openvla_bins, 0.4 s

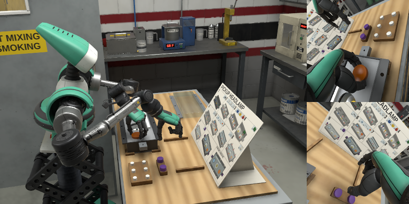R 71 142 1244, 5 91 40, 98 -11 14, 46, tips 15 5 125, 15 89 126, 6 44 75, -10 40 66, -21 39 60. L -78 150 1394, 7 91 41, -82 -18 55, 44, tips 15 -16 124, 24 -75 126, 6 -76 125, -10 -43 56, -22 -42 51. Base. Camera 773, -3 -92 -40

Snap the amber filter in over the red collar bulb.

128 128 128 128 128 128 123 128 128 128 128 128 128 128 128 128 128 128 128 128 128 128 128 128 128 128 128 128 132 128 134 128 128 124 128 128 124 128 128 128 128 128 128 128 128 128 128
